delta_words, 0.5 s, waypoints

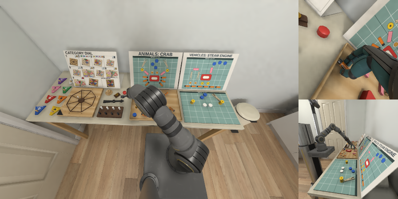R -111 684 486, 0 100 0, 10 0 99, 18, tips 13 23 104, 18 53 105, 3 55 105. Base. Camera 700, 0 83 56, 100 0 0

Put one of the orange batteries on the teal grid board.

R right 0 close 18t500501500i500496500m500491500
